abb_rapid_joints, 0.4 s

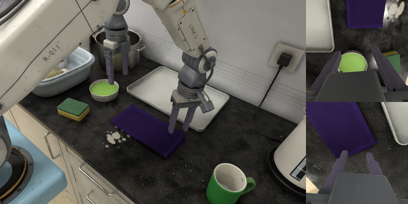R joints 16 46 97 2 42 -73, 713 -303 73, -6 4 -100, 82 -56 -7, 38. L joints -27 42 87 0 51 -57, 722 -42 143, 0 0 -100, -99 -10 0, 66. Torso joints 720. Camera 274 -501 561, 64 44 -64, 61 -79 7
T_ROB_R: MoveAbsJ [16.0,45.5,96.7,2.2,41.7,-73.4], vmax, fine, tool0;
T_ROB_R: g_MoveTo 38.2;
T_ROB_L: MoveAbsJ [-27.1,42.0,86.7,0.2,51.2,-57.0], vmax, fine, tool0;
T_ROB_L: g_MoveTo 66.1;
Set_torso [719.6];

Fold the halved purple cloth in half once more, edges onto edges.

T_ROB_R: MoveAbsJ [20.1,45.5,96.7,10.1,44.0,-47.0], vmax, fine, tool0;
T_ROB_L: MoveAbsJ [-19.3,31.6,100.5,-0.2,48.0,-56.1], vmax, fine, tool0;
T_ROB_L: g_MoveTo 72.1;
